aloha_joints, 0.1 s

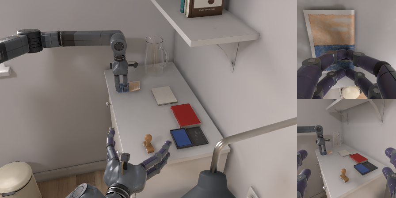R joints -9 53 19 123 124 -52 38, 606 -221 261, 47 88 -7, 88 -47 -4, 151, tips 22 -87 176, 22 87 176, -22 87 176, -22 -87 176. L joints 64 64 -65 72 -101 87 -95, 653 457 20, 0 0 -100, -19 -98 0, 0, tips 22 6 177, 22 -8 178, -22 -9 177, -22 7 178. Torso joints 719. Camera 495 -802 867, 19 78 -59, 97 -24 0
[1.109, 1.120, -1.137, 1.265, -1.762, 1.524, -1.651, 0.00, 0.022, 0.006, 0.177, 0.022, -0.008, 0.178, -0.022, -0.009, 0.177, -0.022, 0.007, 0.178, -0.159, 0.923, 0.337, 2.149, 2.167, -0.913, 0.661, 1.00, 0.022, -0.087, 0.176, 0.022, 0.087, 0.176, -0.022, 0.087, 0.176, -0.022, -0.087, 0.176, 0.719]

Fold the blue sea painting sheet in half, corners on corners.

[1.107, 1.116, -1.139, 1.258, -1.764, 1.520, -1.656, 0.00, 0.022, -0.001, 0.174, 0.022, 0.002, 0.173, -0.022, 0.000, 0.173, -0.022, -0.003, 0.173, -0.156, 0.924, 0.333, 2.147, 2.166, -0.911, 0.662, 1.00, 0.022, -0.087, 0.176, 0.022, 0.087, 0.176, -0.022, 0.087, 0.176, -0.022, -0.087, 0.176, 0.719]
